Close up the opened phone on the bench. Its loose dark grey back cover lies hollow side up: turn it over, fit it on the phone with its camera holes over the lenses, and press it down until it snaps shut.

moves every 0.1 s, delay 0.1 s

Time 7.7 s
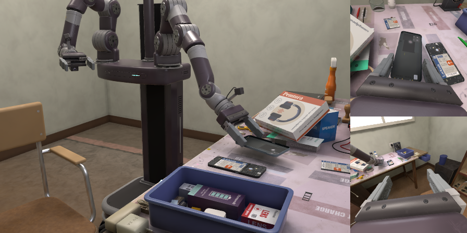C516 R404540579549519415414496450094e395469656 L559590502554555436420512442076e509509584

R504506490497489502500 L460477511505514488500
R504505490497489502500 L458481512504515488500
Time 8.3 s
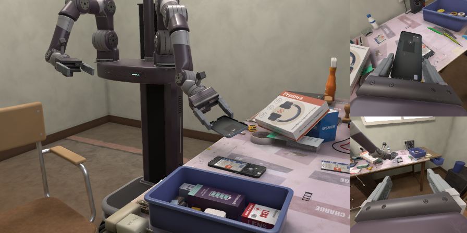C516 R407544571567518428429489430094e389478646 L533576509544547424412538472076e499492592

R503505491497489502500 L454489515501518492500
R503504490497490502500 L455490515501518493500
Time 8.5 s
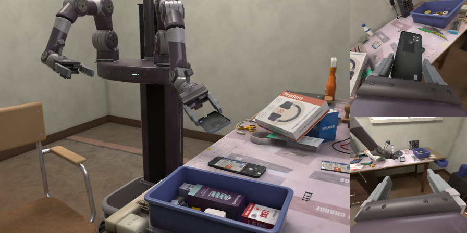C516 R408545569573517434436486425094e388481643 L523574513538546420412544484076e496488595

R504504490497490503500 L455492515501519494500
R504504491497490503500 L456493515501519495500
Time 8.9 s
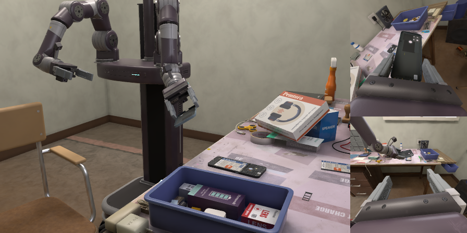C516 R409548564583518448451480415094e384488634 L502570520517544412416553511076e491482601

R503505490497489503500 L459494515500520497500
R503505490497489503500 L460495515500520499500
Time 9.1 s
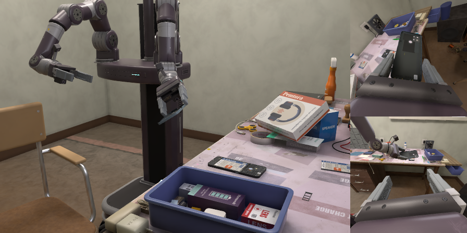C516 R410549561587519454458478412094e383492630 L493569523505544410420556523076e490479602

R503505491497490502500 L461496514500520499500
R503504491497490502500 L464496514500520500500
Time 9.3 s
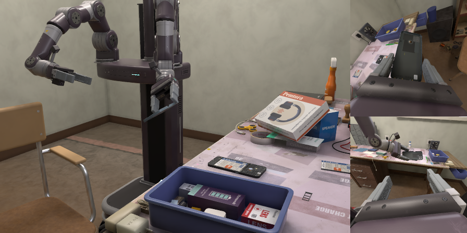C516 R410550560590520460465476409094e383494628 L486568525496544410423556531076e490478602

R503504491497490502500 L466496515500520501500
R503505491498490502500 L467497515500520502500
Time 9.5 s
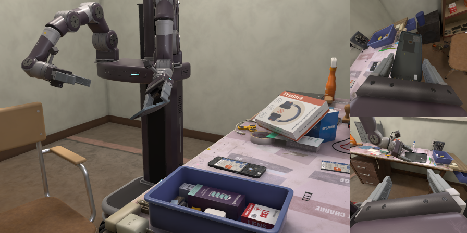C516 R411551557592520467473474408094e383497624 L479568528483544412429556542076e490476602

R503505490498490503500 L469497514500520503500
R502505490497490503500 L471497514501520503500
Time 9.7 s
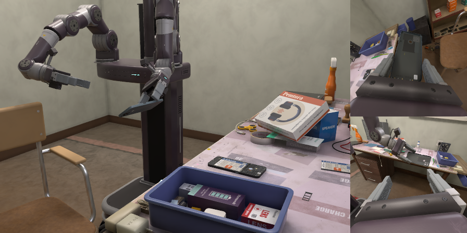C516 R412553555595521476483472406094e382504619 L470567532467544417436555554076e490475602

R502505490497490502500 L473498514501520504500
R502505491497490502500 L475498514501520505500
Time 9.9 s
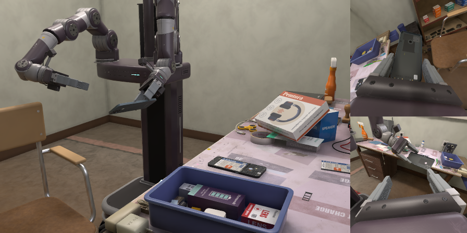C516 R412554552596523484491469405094e382509615 L464566535454544423444553563076e491475601

R503505491497490502500 L477498513501519505500
R503504492497491501500 L479497513502519505500
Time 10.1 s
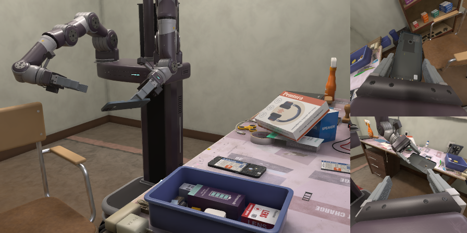C516 R412555551596524489497468405094e382512613 L460566537445543428449551570076e492475600

R502503494498493501500 L482497512502519506500
R501502497499496501500 L484498512502519507500
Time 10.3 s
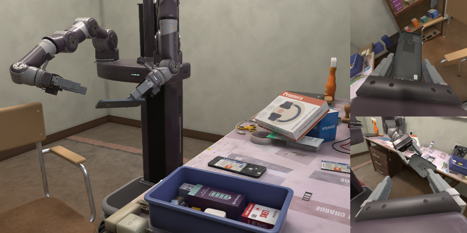C516 R413557548597525496505466406094e382519610 L455566540434542437458548577076e493476597

R501501499499498501500 L486498512503519507500
R500500500499499500500e499494494 L489498511503518507500
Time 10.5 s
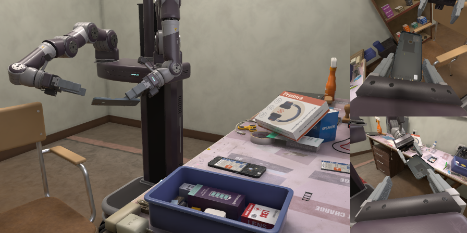C516 R413557547596527500509465407094e382523608 L451565543422539451469544584076e495478592

R500499501 L491498511503517507500
L493498509503514506500
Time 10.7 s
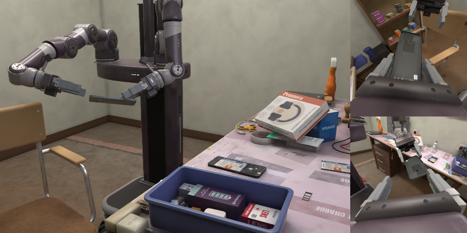C516 R413558547596527500510465407094e382522608 L449565545416537460476541588076e496479590

L495498507503511505500
L497498505502508504500
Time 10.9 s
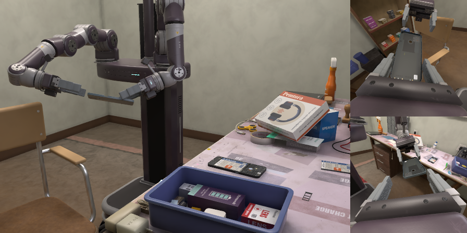C516 R413557547596526500510465407094e382521607 L447565547410533472485537592076e497481585

L499499504501505503500
hold
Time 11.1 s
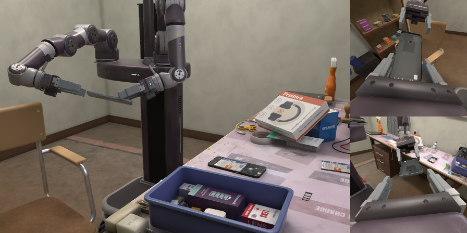C516 R413557547596526500510465407094e382521607 L447565548408531477489536593076e498482585

hold
hold
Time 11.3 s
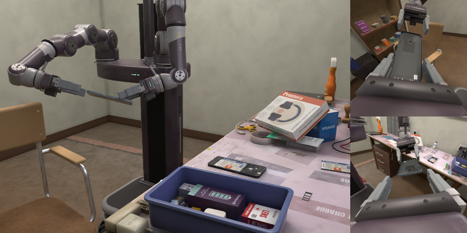C516 R413557547596526500510465407094e382521607 L447565548407530479490535593076e498483584

hold
R500499502
R500498503
hold
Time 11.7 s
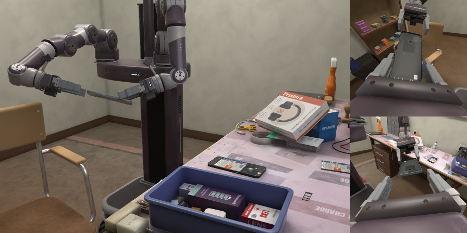C516 R413557547596526500510465407094e382520607 L447565548407530479490535593076e498483584

hold
hold
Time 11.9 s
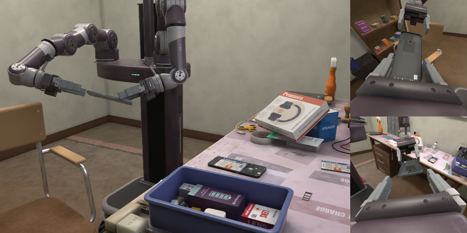C516 R413557547596526500510465407094e382520607 L447565548407530479490535593076e498483584

R506501501
R512504500500499499500
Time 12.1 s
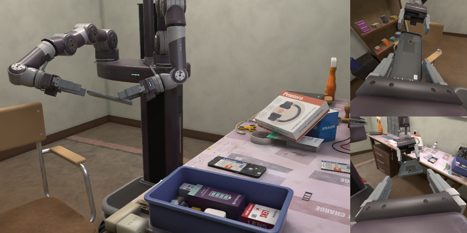C516 R413557547596526500510465407094e382520607 L447565548407530478490535593076e498483584

R518505499
R522506499
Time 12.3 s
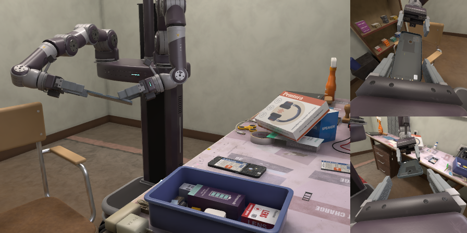C516 R417559547597526501510465407094e383520607 L447565548407530478490535593076e498483584

R524506501
R523506502
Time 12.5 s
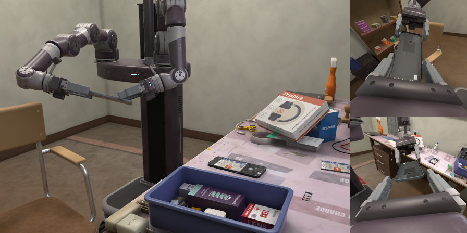C516 R422560546597525501510465407094e386520606 L447565548407530478490535593076e498483584

R519504502
R514503501500500500495
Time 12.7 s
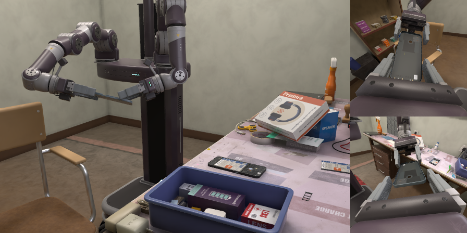C516 R427562546597526501510465407094e389519606 L447565548407530478490535593076e498483584

R510501501
R506501501
